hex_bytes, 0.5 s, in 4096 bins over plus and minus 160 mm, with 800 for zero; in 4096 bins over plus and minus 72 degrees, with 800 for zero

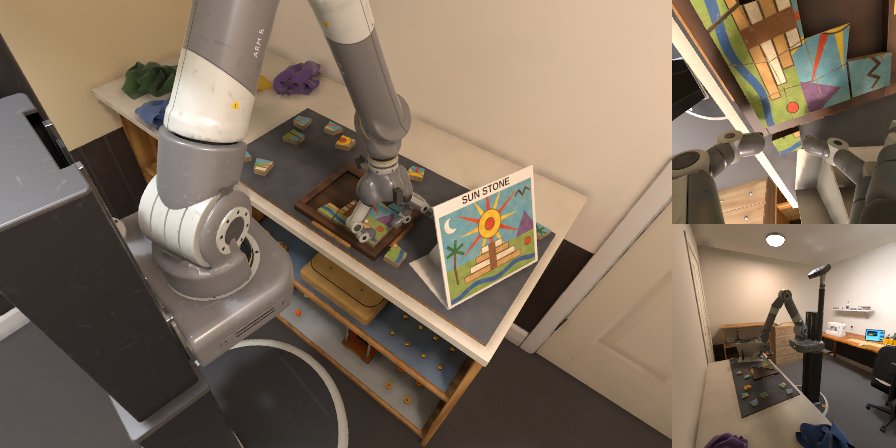R 130 703 614, 11 99 -12, 90 -5 44, 43, tips 0 -34 158, 30 125 157, 0 32 160, -30 125 157. Base. Camera 1570, 2 74 67, 100 -3 0

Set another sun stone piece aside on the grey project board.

5A38808597AD809601B7E800800800800800800800800800800800800800800800
